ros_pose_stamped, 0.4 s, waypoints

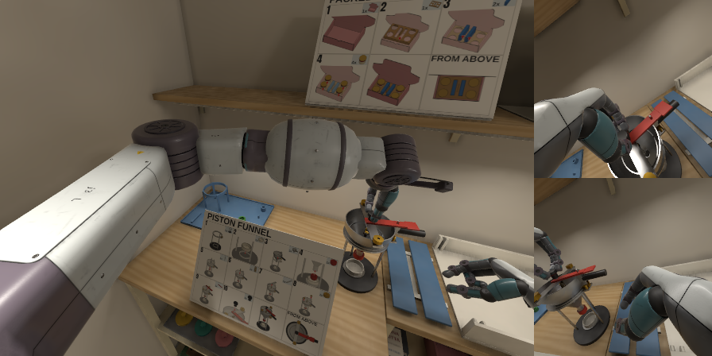R 517 -445 175, 27 71 -65, 93 -36 0, 10, tips 21 37 153, 23 80 154, 8 54 93. L 645 -258 285, 1 0 -100, -96 29 -1, 17, tips 22 -38 153, 30 -76 154, 5 -75 154. Base. Camera 138 10 695, 85 9 -52, 10 -99 0
right_pose: {position: {x: 0.5167, y: -0.4453, z: 0.1747}, orientation: {x: -0.749, y: -0.512, z: -0.345, w: 0.239}}
right_gripper: {position: 0.0100}
right_thumb: {thumb_x: 0.0210, thumb_y: 0.0367, thumb_z: 0.1532}
right_index: {index_x: 0.0232, index_y: 0.0797, index_z: 0.1545}
right_middle: {middle_x: 0.0081, middle_y: 0.0544, middle_z: 0.0928}
left_pose: {position: {x: 0.6450, y: -0.2584, z: 0.2851}, orientation: {x: -0.594, y: 0.804, z: -0.003, w: 0.004}}
left_gripper: {position: 0.0171}
left_thumb: {thumb_x: 0.0222, thumb_y: -0.0383, thumb_z: 0.1529}
left_index: {index_x: 0.0304, index_y: -0.0761, index_z: 0.1542}
left_middle: {middle_x: 0.0054, middle_y: -0.0755, middle_z: 0.1539}
base: {forward: 0.0000, left: 0.0000, turn_left: 0.000}

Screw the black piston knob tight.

right_pose: {position: {x: 0.5174, y: -0.4458, z: 0.1747}, orientation: {x: -0.752, y: -0.510, z: -0.344, w: 0.236}}
right_gripper: {position: 0.0101}
right_thumb: {thumb_x: 0.0210, thumb_y: 0.0364, thumb_z: 0.1532}
right_index: {index_x: 0.0230, index_y: 0.0795, index_z: 0.1544}
right_middle: {middle_x: 0.0080, middle_y: 0.0545, middle_z: 0.0930}
left_pose: {position: {x: 0.6455, y: -0.2577, z: 0.2803}, orientation: {x: -0.372, y: 0.928, z: -0.006, w: -0.002}}
left_gripper: {position: 0.0023}
left_thumb: {thumb_x: 0.0232, thumb_y: -0.0580, thumb_z: 0.1470}
left_index: {index_x: 0.0298, index_y: -0.0645, index_z: 0.1504}
left_middle: {middle_x: 0.0059, middle_y: -0.0689, middle_z: 0.1513}
base: {forward: 0.0000, left: -0.0001, turn_left: 0.000}
